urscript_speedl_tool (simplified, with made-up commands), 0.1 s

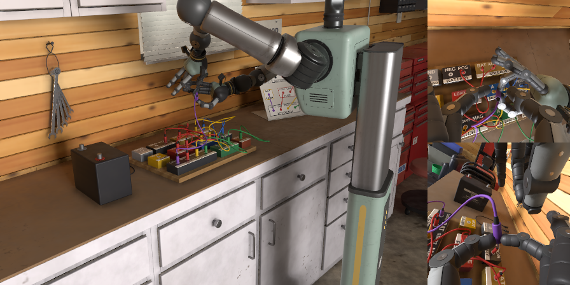R -84 419 1708, -86 18 -48, -49 -56 66, 5, tips 0 -13 128, 23 78 145, 0 10 129, -23 87 142. L -90 350 1699, -16 81 56, 85 -18 50, 24, tips 0 21 145, 23 -101 131, 0 -20 147, -23 -102 129. Base. Camera 658, -1 33 94, 100 2 0

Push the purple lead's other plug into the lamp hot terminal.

right: speedl(in_tool([0.000, 0.000, 0.000, 0.00, 0.00, 0.00]), a=5)
right: rq_move(255)
right: set_thumb([0.000, 0.000, 0.000])
right: set_index([0.000, 0.000, 0.000])
right: set_middle([0.000, 0.000, 0.000])
right: set_ring([0.000, 0.000, 0.000])
left: speedl(in_tool([-0.041, -0.007, 0.050, 0.00, 0.00, 0.00]), a=5)
left: rq_move(207)
left: set_thumb([0.000, 0.000, 0.000])
left: set_index([0.000, 0.000, 0.000])
left: set_middle([0.000, 0.000, 0.000])
left: set_ring([0.000, 0.000, 0.000])
set_base([0.000, 0.000, 0.00])
